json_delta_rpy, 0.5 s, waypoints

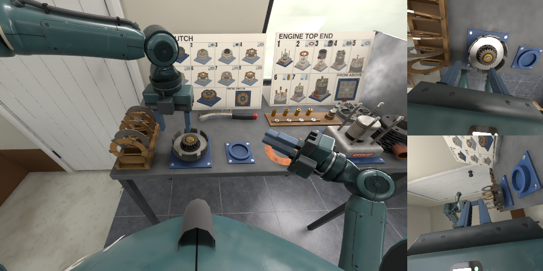R 390 -182 136, 64 77 1, 0 1 -100, 16. L 446 68 129, 0 -1 -100, -12 -99 1, 64. Base. Camera 110 -2 434, 70 -2 -72, -3 -100 0

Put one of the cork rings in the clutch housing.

{"right": {"position": {"x": 0.1, "y": 0.1, "z": -0.1}, "rotation": {"roll": 0.0, "pitch": -0.5, "yaw": -0.1}}, "left": {"position": {"x": -8.5, "y": 50.3, "z": 10.0}, "rotation": {"roll": 0.5, "pitch": 0.3, "yaw": -36.0}, "grip": 0.19}, "base": {"forward": -0.1, "left": -0.2, "turn_left": 0.0}}
